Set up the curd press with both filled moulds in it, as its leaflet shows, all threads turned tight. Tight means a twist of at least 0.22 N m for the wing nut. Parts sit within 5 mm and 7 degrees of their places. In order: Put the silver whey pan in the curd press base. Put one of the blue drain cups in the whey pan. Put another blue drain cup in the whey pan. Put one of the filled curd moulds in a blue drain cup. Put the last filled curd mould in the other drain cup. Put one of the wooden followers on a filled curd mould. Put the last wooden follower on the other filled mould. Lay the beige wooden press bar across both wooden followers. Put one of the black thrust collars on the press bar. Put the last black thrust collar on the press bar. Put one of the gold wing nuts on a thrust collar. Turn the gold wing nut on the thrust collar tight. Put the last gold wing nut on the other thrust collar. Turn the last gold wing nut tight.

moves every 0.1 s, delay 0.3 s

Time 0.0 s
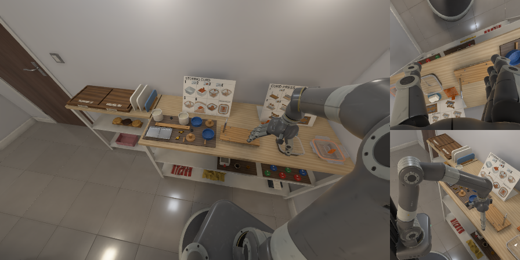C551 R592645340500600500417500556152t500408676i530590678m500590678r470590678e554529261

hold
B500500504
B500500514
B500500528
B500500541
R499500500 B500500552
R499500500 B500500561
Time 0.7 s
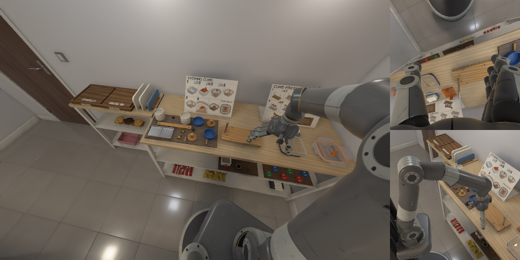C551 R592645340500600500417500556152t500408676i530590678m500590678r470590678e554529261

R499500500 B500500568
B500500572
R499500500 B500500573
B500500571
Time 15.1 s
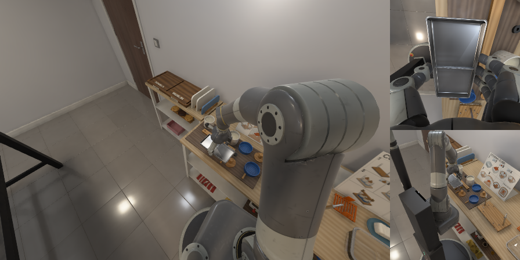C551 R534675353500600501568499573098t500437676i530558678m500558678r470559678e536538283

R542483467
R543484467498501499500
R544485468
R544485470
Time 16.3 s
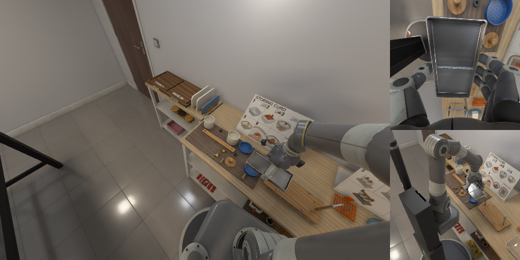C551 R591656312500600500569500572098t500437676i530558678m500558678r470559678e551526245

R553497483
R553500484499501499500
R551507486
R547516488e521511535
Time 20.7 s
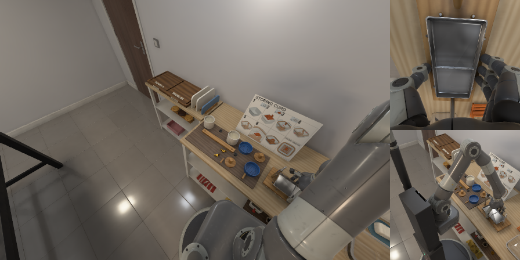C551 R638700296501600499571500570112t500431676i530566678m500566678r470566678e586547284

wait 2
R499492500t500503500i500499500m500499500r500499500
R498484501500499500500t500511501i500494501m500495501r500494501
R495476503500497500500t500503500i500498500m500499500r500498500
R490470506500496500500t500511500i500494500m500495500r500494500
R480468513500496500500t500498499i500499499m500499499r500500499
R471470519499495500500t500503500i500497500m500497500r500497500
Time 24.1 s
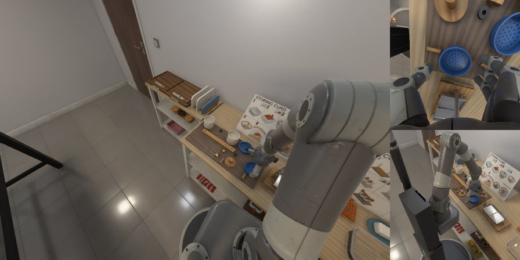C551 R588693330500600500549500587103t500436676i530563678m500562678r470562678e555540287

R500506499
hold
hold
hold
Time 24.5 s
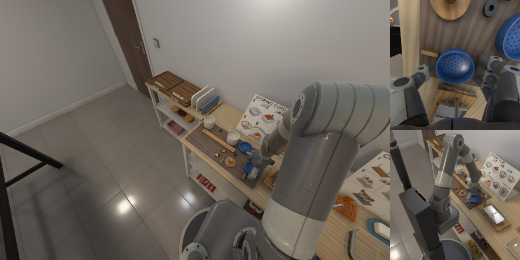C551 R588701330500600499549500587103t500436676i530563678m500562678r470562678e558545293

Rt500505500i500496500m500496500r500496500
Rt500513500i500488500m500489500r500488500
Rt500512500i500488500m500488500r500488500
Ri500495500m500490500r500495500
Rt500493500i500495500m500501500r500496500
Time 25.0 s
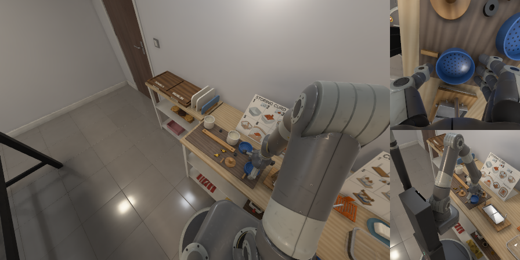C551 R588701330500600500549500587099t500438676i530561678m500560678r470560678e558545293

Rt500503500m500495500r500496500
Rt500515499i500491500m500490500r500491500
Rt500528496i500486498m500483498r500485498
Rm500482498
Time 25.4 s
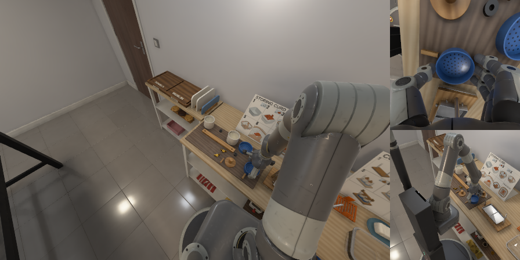C551 R588701330500600500549500587090t500442676i530551678m500555678r470551678e558545293

Rt500525496i500487498m500478497r500485498
Rt500521497i500490499m500480498r500488498
Rt500518498i500492499m500484499r500490499
Rt500516498i500494499m500486499r500491499
R500499500t500515499i500495500r500493500
R500493500t500514499i500496500
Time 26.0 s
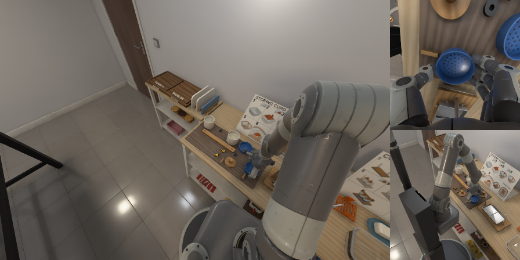C551 R588701330500600500549500587085t500445676i530544678m500554678r470546678e558545293

R500484500
R501474499500499500500r500493499
R501466497t500513499
R502458494500499500500
R503454490500498500500
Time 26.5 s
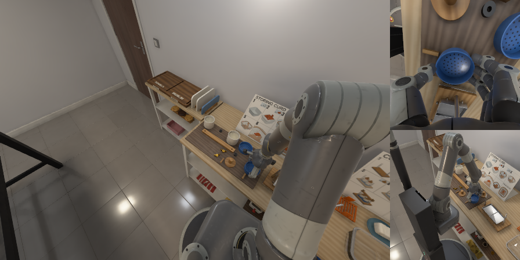C551 R588697330500600500549500587086t500445676i530544678m500554678r470546678e557543290

R504453485499498500500
R507454479499498500500
R510458473499498500500
R514464467499498500500
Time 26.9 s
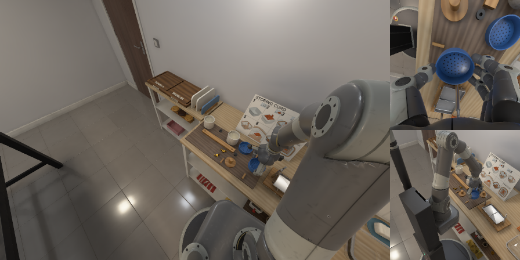C551 R589680327500600501547499588086t500444676i530544678m500553678r470545678e553534275

R519472463499498500500m500487499r500494499
R524480461499498500500
R530490461498498500500
R536499464498498500500
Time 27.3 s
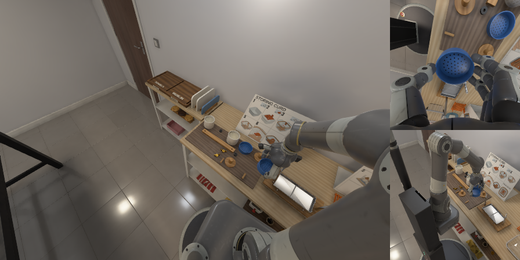C551 R593661316501600501544499590086t500444676i530544678m500553678r470545678e552527253

R541507470499498500500
R544513476499498500500
R545518482
R545522486499498499500
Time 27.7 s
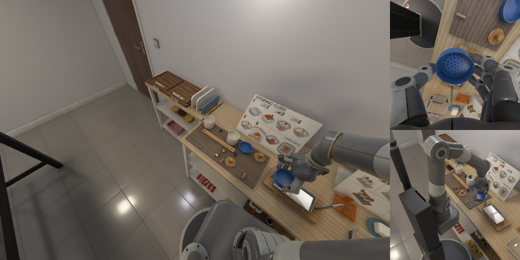C551 R605656299500600501541499591086t500444676i530544678m500553678r470545678e553526241

R544525490e524513547
R542527492500498499500e528517545
R538529495e531519536
R532530497500499499500
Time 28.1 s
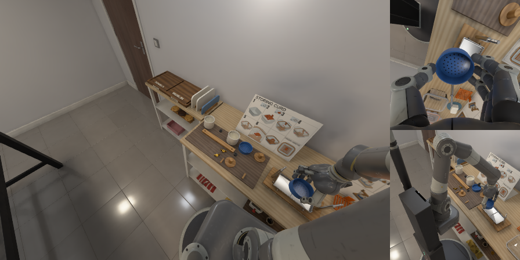C551 R627665290500600500538500593086t500444676i530544678m500553678r470545678e563530261

R524528498
R515525500501499499500
R507518500
R503511500500499499500
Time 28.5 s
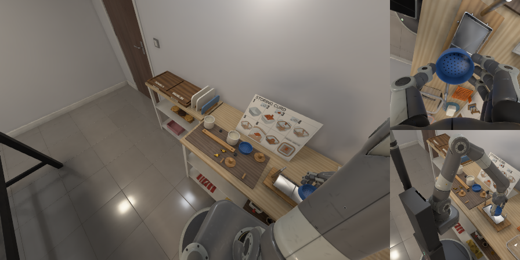C551 R641676288499600499536501593086t500444676i530544678m500553678r470545678e573537273

R500505501500499499500
R499502501
R500500500
hold
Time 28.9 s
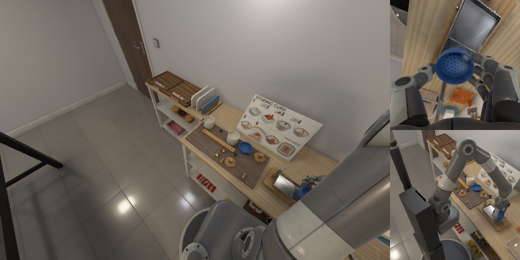C551 R646685287500600499535501594086t500444676i530544678m500553678r470545678e581542278

hold
hold
hold
hold
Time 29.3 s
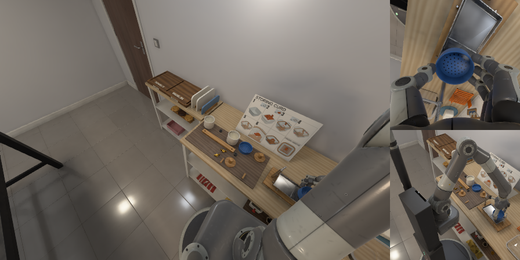C551 R646685287500600500535500594086t500444676i530544678m500553678r470545678e581542278

hold
R499507500
R499515500
R499518500
R500517500
R500514500
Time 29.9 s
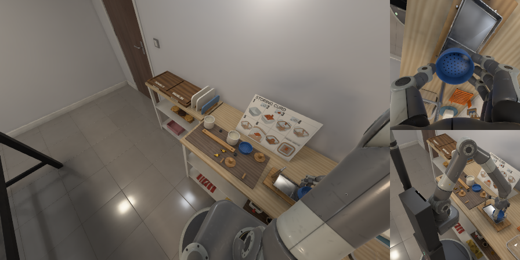C551 R646686288501600500535500594086t500444676i530544678m500553678r470545678e582542278

R500511500
hold
R499502499
hold
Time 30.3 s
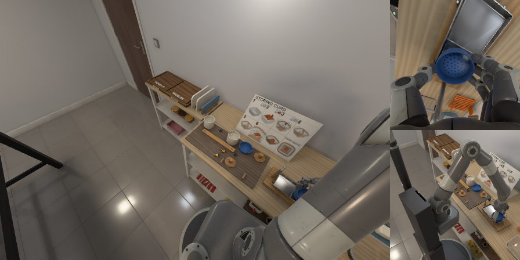C551 R646694288500600500535500594086t500444676i530544678m500553678r470545678e586546281

Rm500488500
R500500500500500500500
hold
hold
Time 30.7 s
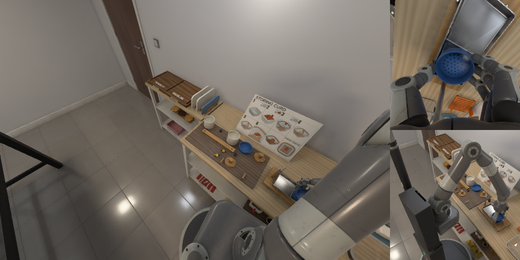C551 R646695288501600500535499594086t500444676i530544678m500553678r470545678e587546281

hold
Rt500511500i500497500m500489500r500495500
Rt500505500i500499500m500495500r500498500
Rt500499500i500501500m500501500r500501500
Rt500498500i500502500m500502500r500502500
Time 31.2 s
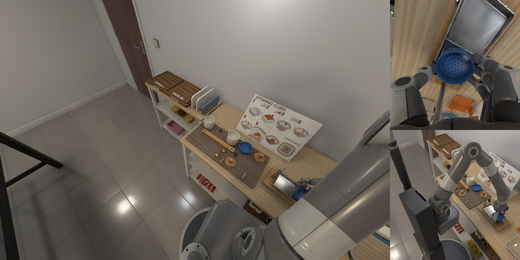C551 R646695288501600501535499594086t500444676i530544678m500553678r470546678e587546280

Rt500497500i500503500m500503500r500503500
Rt500496500i500504500m500504500r500504500
Rt500491500i500515500m500511500r500514500
Rt500494500m500512500
Rt500498500i500511500m500506500
Rm500498500
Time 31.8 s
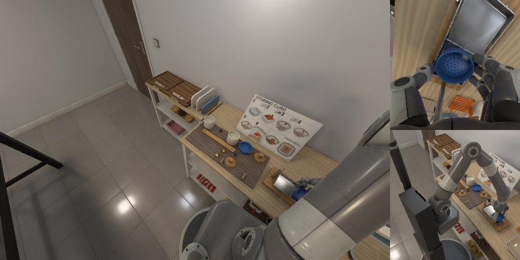C551 R646695288501600501535499594094t500440676i530548678m500557678r470550678e587546280

hold
hold
R500493500499500500500t500499500i500502500m500499500r500502500
R499485501
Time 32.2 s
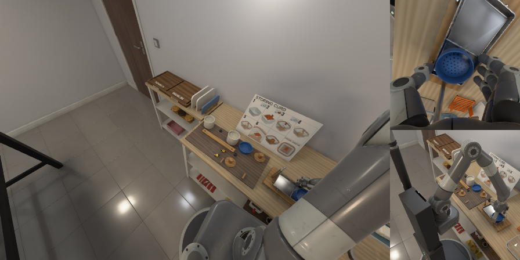C551 R646695288501600500535499594104t500436676i530561678m500564678r470561678e587546280

R497475503i500501500
R495467505
R491461513
R487458520500501500500
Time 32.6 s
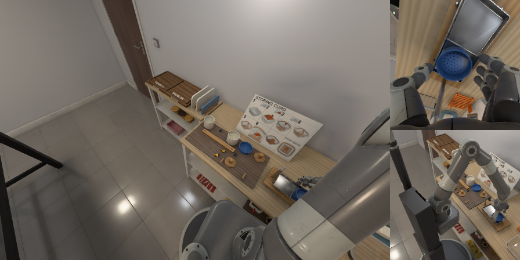C551 R645690288501600500535500594103t500436676i530562678m500562678r470562678e584544280

R482461526
R478466531
R475472535
R473477538
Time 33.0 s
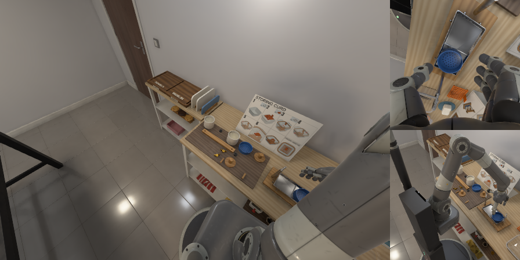C551 R641673294502600500535499594103t500436676i530562678m500562678r470562678e573537273

R471482540500501501500
R470487541
R470491542e487502510
R469495542500500501500
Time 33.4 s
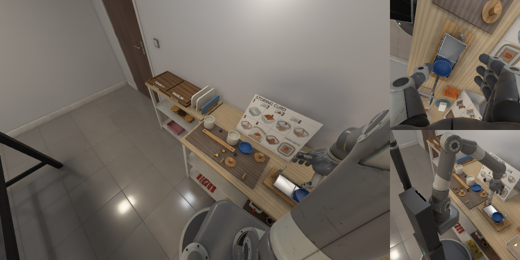C551 R629661310502600500536499593103t500436676i530562678m500562678r470563678e562532269

R469499542
R470503542
R470506542
R470510541
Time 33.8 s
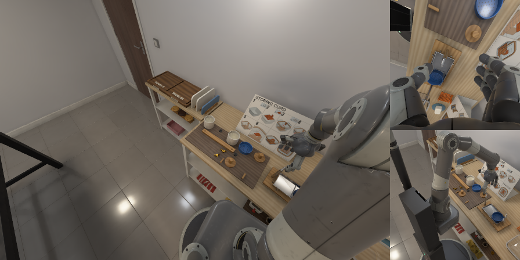C551 R616658329501600500537500593103t500436676i530562678m500562678r470563678e556533272

R471514540501501500500
R471518539
R473524537
R475529534e490521531
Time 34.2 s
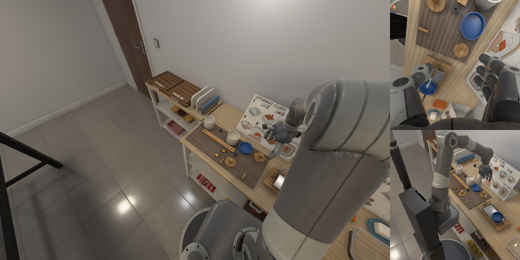C551 R603661347501600499537500593103t500436676i530562678m500562678r470563678e553537281

R480533528
R485535521501501501500
R491533513
R496528507501500500500
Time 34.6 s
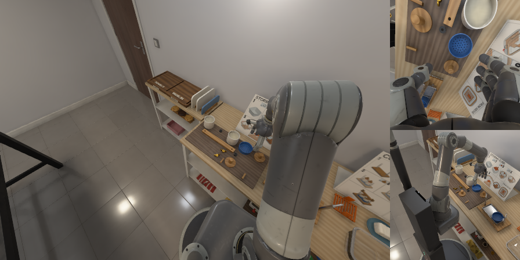C551 R591672363501600499538501593103t500436676i530562678m500562678r470563678e548544294

R498520503
R500513500
R501506499
hold
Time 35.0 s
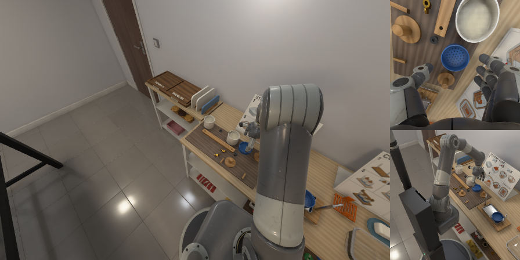C551 R587686369500600499538501592103t500436676i530562678m500562678r470563678e547553304

hold
hold
hold
hold
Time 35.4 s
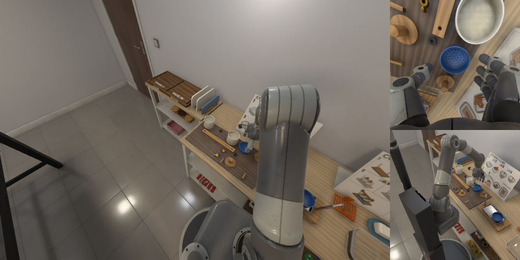C551 R587688369500600500538500592103t500436676i530562678m500562678r470563678e548554306

R501508500
R501517500
R500523500
R499523500
R500519499
R501513500
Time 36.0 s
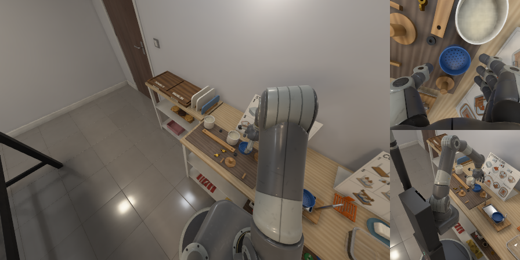C551 R588692369500600500538500592103t500436676i530562678m500562678r470563678e549556307

R500506500
hold
hold
hold
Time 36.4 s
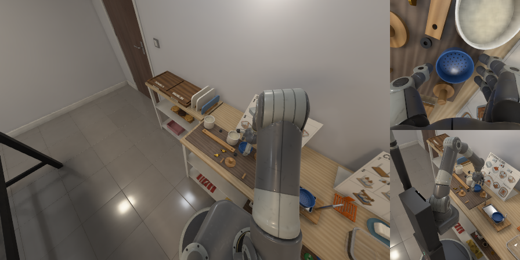C551 R587700369500600500538500592103t500436676i530562678m500562678r470563678e550560311

Rt500505500i500496500m500496500r500495500
Rt500512500i500488500m500488500r500488500
Ri500488500m500488500r500487500
Rt500508500i500495500m500495500r500495500
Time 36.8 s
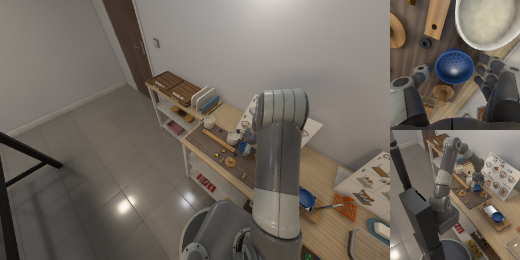C551 R587701369500600500538500592103t500436676i530562678m500562678r470562678e550560311

Rt500494500i500496500m500501500r500496500
Rt500504500i500496500m500494500r500496500
Rt500515499i500491499m500488499r500491499
Rt500526498i500488499m500485499r500488499
Rm500485499
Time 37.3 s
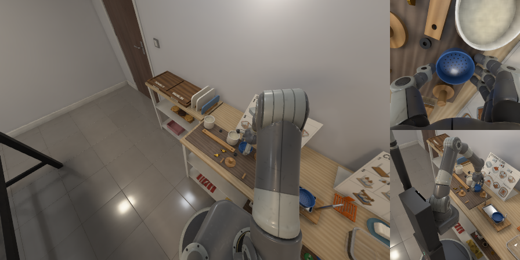C551 R587701369500600500538500592090t500443676i530552678m500556678r470551678e550560311

Rt500525496i500488498m500479498r500485498
Rt500522497i500489499r500487499
Rt500520498i500491499m500481499r500488499
Rt500518498i500492499m500482499r500490499
R500499500t500517498i500494499m500484499r500491499
R500492500t500516499i500494500m500485499
